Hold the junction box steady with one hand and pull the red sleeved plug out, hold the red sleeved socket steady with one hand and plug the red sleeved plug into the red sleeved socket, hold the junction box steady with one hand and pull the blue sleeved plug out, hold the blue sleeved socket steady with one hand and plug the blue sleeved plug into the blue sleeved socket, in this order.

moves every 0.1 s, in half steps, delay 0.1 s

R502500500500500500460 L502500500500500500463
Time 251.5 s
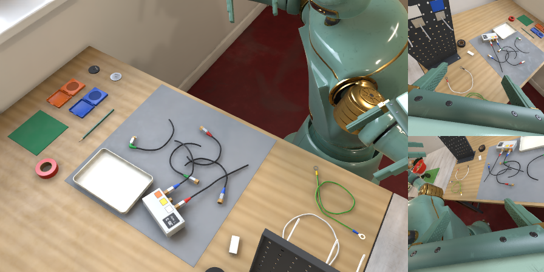C553 R538652465506561421406530516110e526676551 L581649351426565484483505598110e648677337

R498500498500502500460 L494504506500502498500
R494502492500504498460 L480512514502506494500
R488504484500508496460 L460522528506510488500
R480506476500514496460 L442534540508516484500
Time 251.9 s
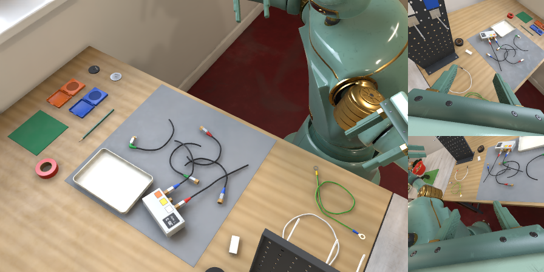C553 R537653464505561421407531518053e526676551 L578651353427568487486504599073e646676336

R474508472500516496480 L430544550508520480500
R472510470500516494500 L426548556510522478500e406482459
R472510470500518494500 L424548559512524476500
R472508470500520494500 L422548557512524476500
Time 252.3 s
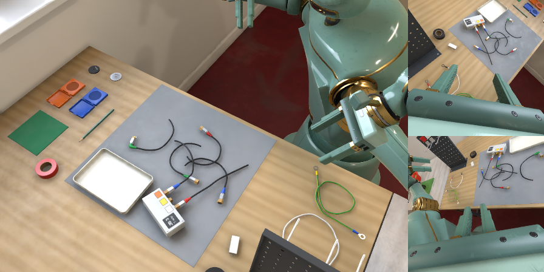C553 R531655458498561421411535529018e524676548 L562661364438579502502499600073e630672328

R474508470502518494500 L422546557510522478500
R474510470502518494500 L422546559510522478500
R472510470500518494500 L422548559512522478500
R474508470500518496500 L422546557512524478500
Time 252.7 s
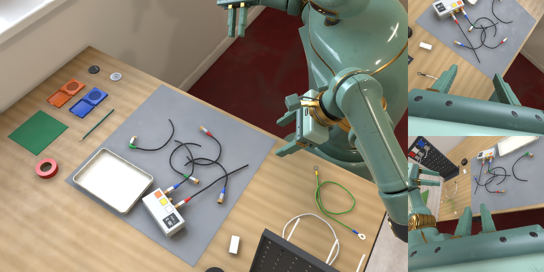C553 R525657451490563423418539542018e523675543 L545672377456588518518489598073e607669323

R474508470500518496500 L424544555510524478500
R474510470500518494500 L424546557510522478500e394514519
R474510470500518494500 L424546557510522478500
R474508470500518494500 L424544555510522478500
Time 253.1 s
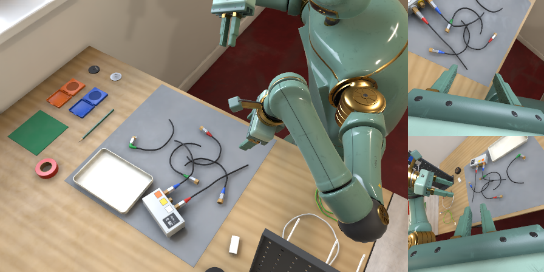C553 R519659445484563424425542551018e522674539 L531681387474592529530479593073e582671325

R474508470500518494500 L424544553510522478500
R472510470500518494500 L424544553510522478500
R472512468500520494500 L428544536506522480500
R470512466500522494500 L436540510500522484500
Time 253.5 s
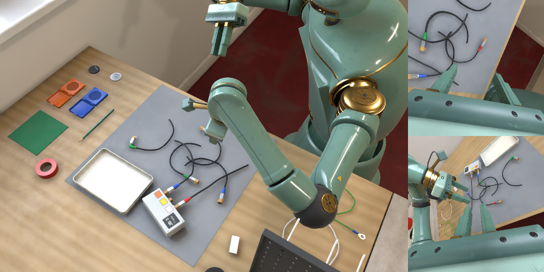C553 R513662438477565427435545561018e521672533 L514691399497592539540465585073e561675335

R466512460500524494500 L448534470490522490500
R460512454502526492500 L456528432480522494500
R458514452502528492500e500494446 L461526408474522498500
R458516452500528492500 L465524398472522500500
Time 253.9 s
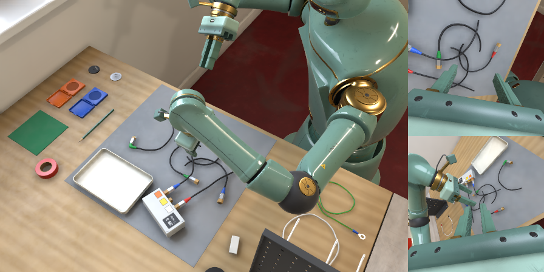C553 R503665428467567434452548573018e520670525 L501700392514595529552468579073e552672341

R458516452500528490500 L465522394470524500500
R458514452500528490500e506474452 L465522394470524500500
R458516452500530492500e508468452 L465522392470524500500
R458516452502530492500e514466448 L465522392468524498500
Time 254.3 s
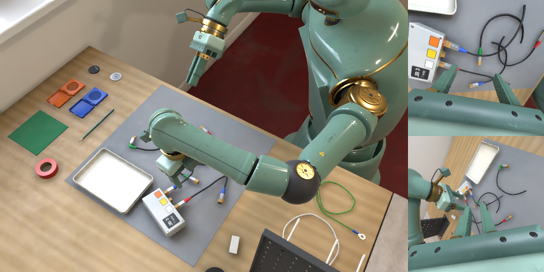C553 R493669418459571442473551582018e521667513 L493706370518598506566483573073e551664343

R458514454502528492500e518462446 L465520396470524498500
R462512456500526492500e522462450 L465516402472522500500
R468510464500522494500e520472452 L471514418476518500500
R478506476500516496500e516480464 L482508442482514500500
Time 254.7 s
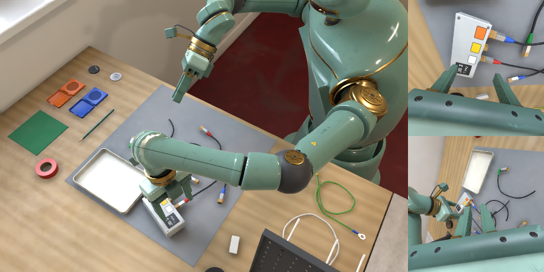C553 R484673408453574452493551586018e525659501 L485711349519597483578496563073e547661348

R490502488e510486484 L490504466488508502500
R498498496498502500500e502494492
L502496496
L502500498500500500500
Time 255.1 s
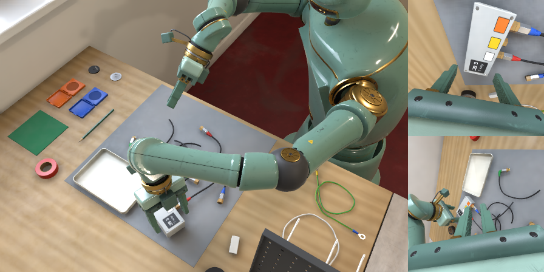C553 R481674405451575455499551586018e527656495 L483712343517596476581500559073e545662349

hold
hold
hold
R504496500 L502496500
hold
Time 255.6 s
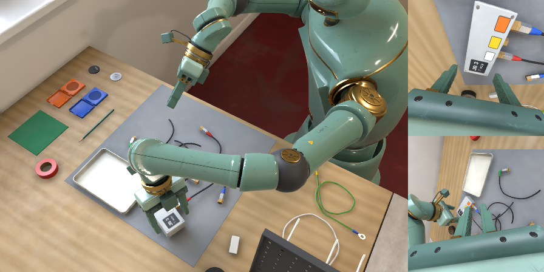C553 R481674405451575454498551586018e527657496 L483712343517596476581500559073e546662349

R504496502
hold
hold
L502504502
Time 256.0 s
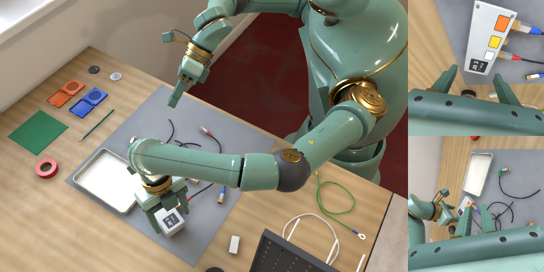C553 R482673405451575454498551586018e527656496 L483711343517596476581500559073e546662349

L504510502
L504518500500500498500
L504524498
L502528500
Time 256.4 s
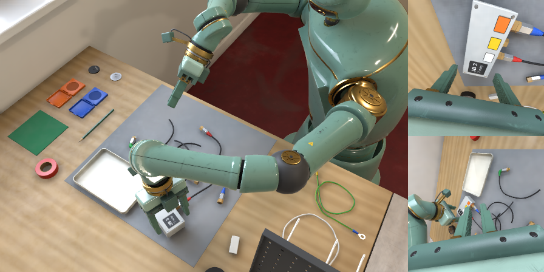C553 R482673405451575454498551586018e527656496 L484714343518596476581500559073e546663348

L502524500
L502518500502500500500
L502510500
hold
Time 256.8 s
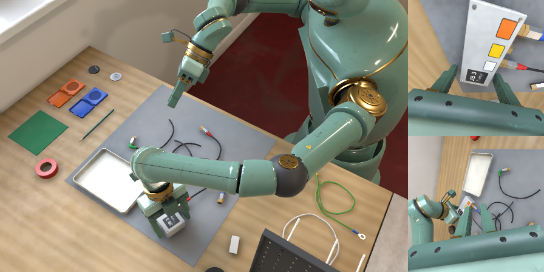C553 R482673405451575454499551586018e527656496 L484719343518596477581499559073e546666348

hold
hold
L500498500500500500460
L500498500500500500460
L502500502500500500460
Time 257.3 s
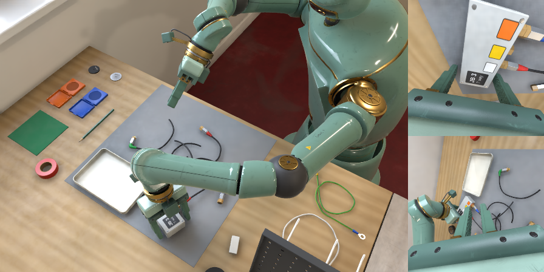C553 R482673405451575454498551586018e527656496 L484720343518596477581499559073e546666348

L502500502498500502490
L502500500500500500490
L502500500500500500490
hold
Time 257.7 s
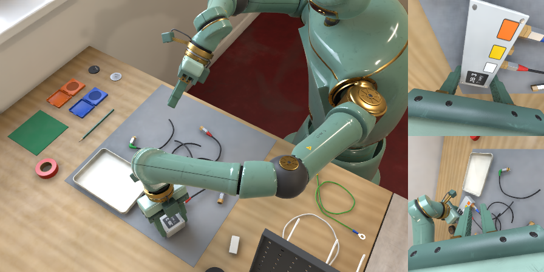C553 R482673405451575454498551586018e527656496 L484720343518596477581499559055e546666348

hold
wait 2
L502484500
L500466502
R502498500 L500440502
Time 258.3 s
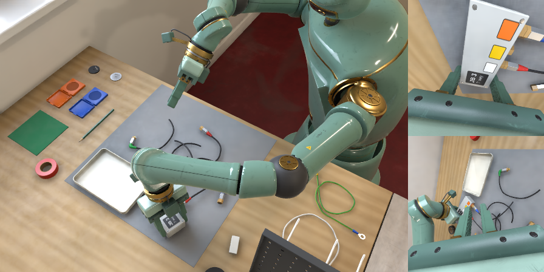C553 R482674405451575454499551586018e527656496 L484719343518596477580499559055e546666348

R502500500500502500500 L498422504500502500500
R502504500 L488418514502508500500
R502506500502500500500 L476422528502514502500
R500508502 L460432546502522504500
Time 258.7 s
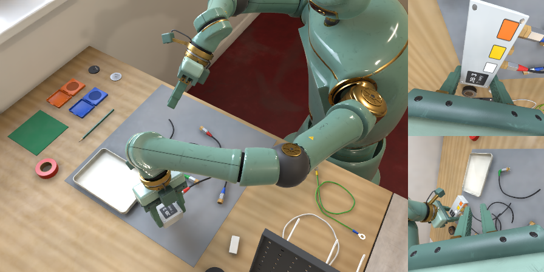C553 R482674405451575455499551586018e527657496 L483705344517596477582499557055e545657351

R502510502 L446444564504530504500
R504512502 L449456578502534502500
R502512500 L461462586500536502500
R504508500 L481472594500534502500
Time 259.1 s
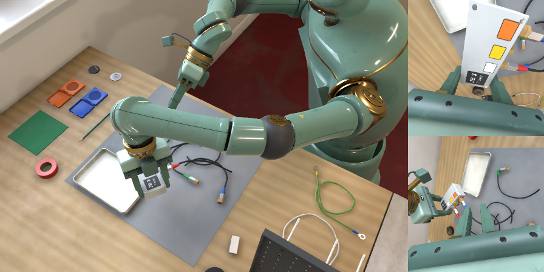C553 R482677405451575455499551586018e526658496 L472693357511596476592500538055e538651364

R504506500502500500500 L495480602498532500500
R502504500 L503486604498530498500
R504504500 L505488600498528498500e490494530
L505490576498522498500
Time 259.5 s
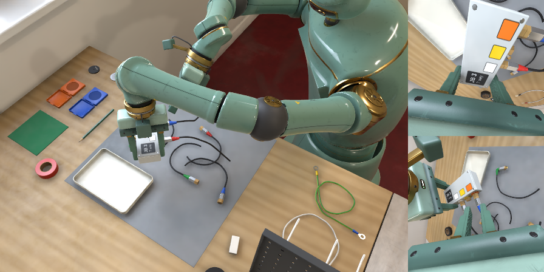C553 R482678405451576456499550587018e526659496 L469688379504596472599500514055e535647372

R502500500 L502492548500514498500
L502494524502506500500
hold
hold
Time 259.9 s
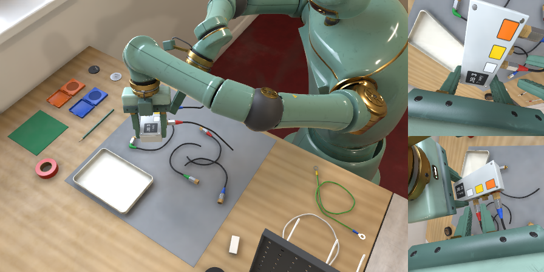C553 R482679405451576456499550587018e526659496 L470687391501596471600499502055e534646377

hold
hold
hold
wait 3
R502502500
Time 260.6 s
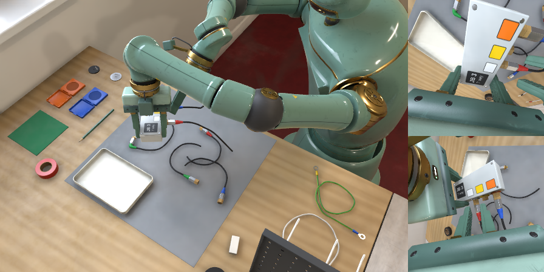C553 R482679405451576456499550587018e526659496 L470687390501596471600500502055e534646377

R502506496500500502500
R500512492
R502518488
R502522488
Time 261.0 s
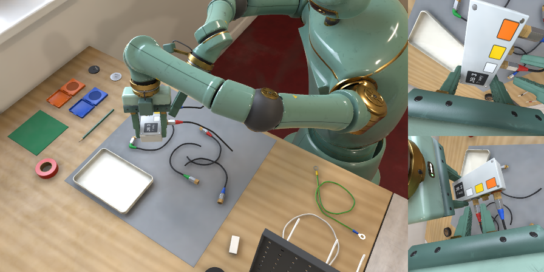C553 R482681404451575456499550587018e526660495 L470687390501596471600500502055e534646377

R502520488
R502514492e502500496
R502510494e502494500
hold
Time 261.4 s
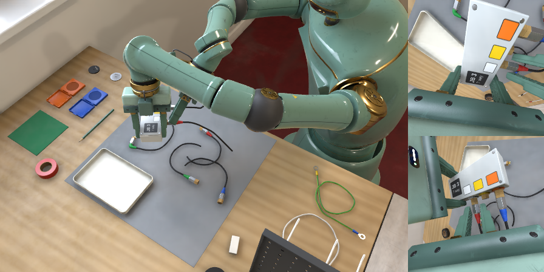C553 R482686401451575456499550587018e527662493 L470687390501596471600500502055e534646377

hold
hold
R502498500500500500482
hold
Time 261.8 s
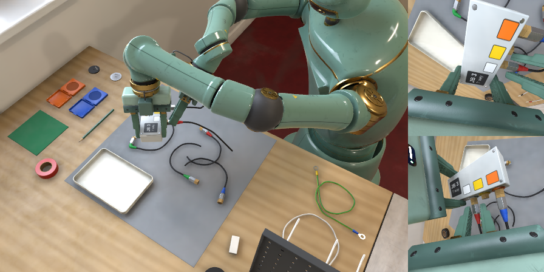C553 R482686401451575456499550587014e527661493 L470687390501596471600500502055e534646377

R502498500
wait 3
R504498500
R508498500
R514498500
R518498500
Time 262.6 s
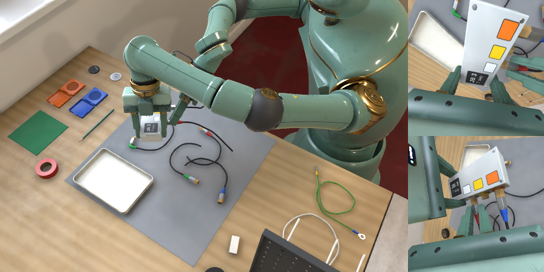C553 R482686401451575456499550587012e527661493 L470687391501596471600499502055e534646377

R522498500
R526498500
R522498502
R516498502
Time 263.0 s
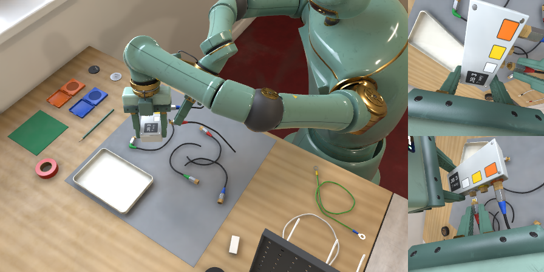C553 R486686401451575456499550587012e526661494 L470687390501596471600499502055e534646377

R512498500
R510498500
hold
hold
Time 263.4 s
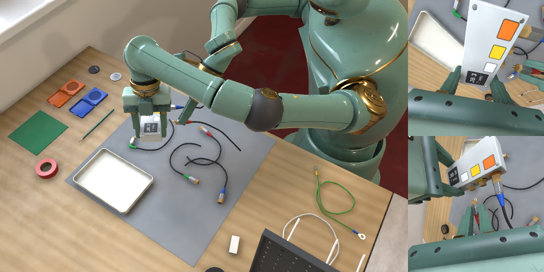C553 R488686401451575456499550587012e526660495 L470687390501596471600500502055e534646377

hold
hold
hold
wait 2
L494502500
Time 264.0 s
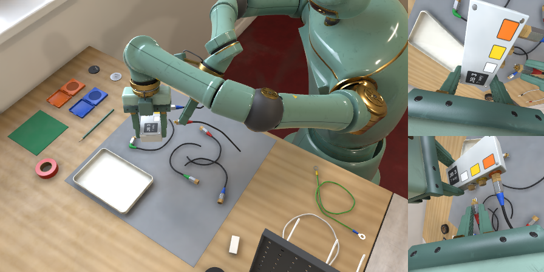C553 R488686401451575456499550587012e526660495 L470687390501596471600500502055e534646377

R500494502 L484508498
R496490502500496502500 L476516490500498500500
R496488502502490502500 L476520478500494500500
R498488502504482504500 L492520456500484500500
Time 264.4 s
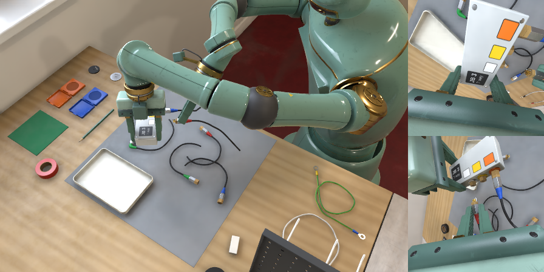C553 R488685401451575455497550587012e526660495 L466690389502596471600499504055e532648380

R500488504504476506500 L510518438500478502500
R502488502504470506500 L523516424500472502500
R504488502506466506500 L529518420500470500500
R502492502506466508500 L533526420500470500500
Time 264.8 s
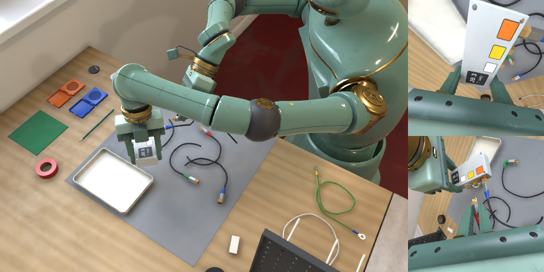C553 R487683402457575450480546586012e525660498 L467694377506596471598500519055e533651374

R502494504506468508500 L537534422500470500500
R502496504506468506500 L541542422500472498500
R502498502506468506500 L543548424502472498500
R502500502506470506500 L542550428502472500500
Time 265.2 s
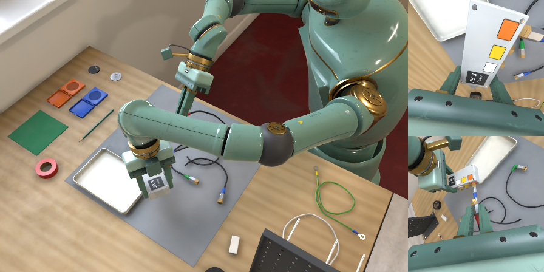C553 R488682403468576443454540579012e525661500 L476703357514595473590499543055e538655361

R502498502504474506500 L540548434500474500500
R504498502504480504500 L530542452500482500500
R502498502502486504500 L520538470500488500500e516532476
L510530484
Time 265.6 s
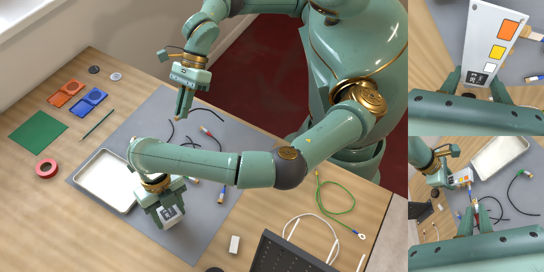C553 R488682403475577441439535571012e524661500 L483714344518596476582499558055e544661350

R502498502500498500500 L504524496
R502498502 L502516502
L502510502
hold
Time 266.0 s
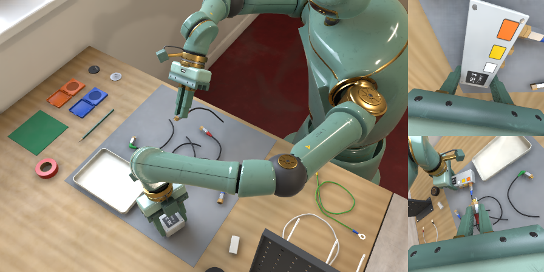C553 R488682403476577440437535570012e524661500 L484720343518595476581499559055e545666348

hold
hold
R502498500
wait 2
L502500500500500500518
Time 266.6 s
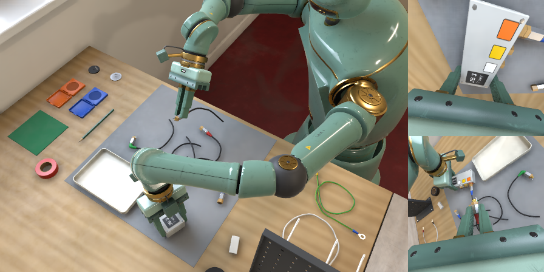C553 R488682403476577440437535570012e524661500 L484720343518596477581499559055e545666348

hold
hold
L500498500
hold
